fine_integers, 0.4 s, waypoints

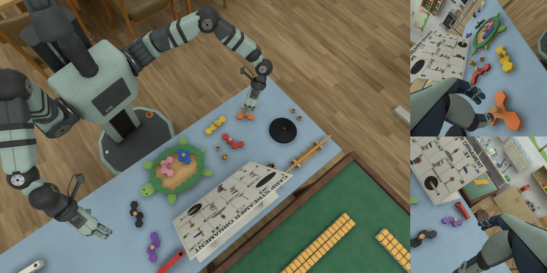R 460 -322 959, 0 0 -100, 100 0 0, 81, tips 13 -11 103, 20 89 104, 5 90 105, -8 33 56. L 505 412 789, 1 0 -100, -39 92 0, 26, tips 12 -20 105, 20 -59 105, 6 -59 105, -8 -34 56. Base. Camera 732 -116 1797, -25 27 -93, 73 68 0
45966,-32182,95852,-22211,-22203,31,8060,1264,-1062,10321,1968,8892,10430,524,8961,10529,-816,3336,5553,50492,41170,78925,-6223,30694,-34,2636,1207,-1974,10476,2012,-5873,10514,558,-5865,10501,-845,-3354,5561,0,0,0

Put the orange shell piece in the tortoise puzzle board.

45934,-32200,95866,-22204,-22194,9,8060,1251,-1032,10330,1925,8897,10428,480,8961,10529,-814,3337,5543,50515,40928,74976,-6227,30657,-13,2610,1223,-1967,10474,2007,-5834,10512,556,-5872,10498,-847,-3353,5571,0,8,2
